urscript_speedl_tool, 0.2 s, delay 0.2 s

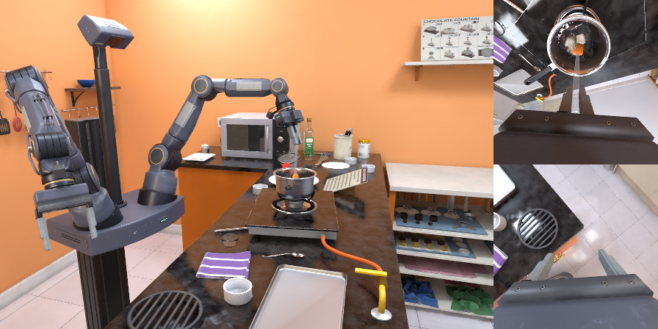R -410 359 770, 25 91 -34, -80 0 -60, 88. L 191 249 1380, 29 90 -33, 75 0 66, 12. Base. Camera 1430, 0 24 97, 100 1 0

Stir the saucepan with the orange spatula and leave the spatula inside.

speedl(in_tool([0.000, 0.000, 0.000, 0.00, 0.00, 0.00]), a=5) # right
rq_move(51) # right
speedl(in_tool([0.000, 0.000, 0.000, 0.00, 0.00, 0.00]), a=5) # left
rq_move(255) # left
set_base([0.000, 0.000, 0.00])
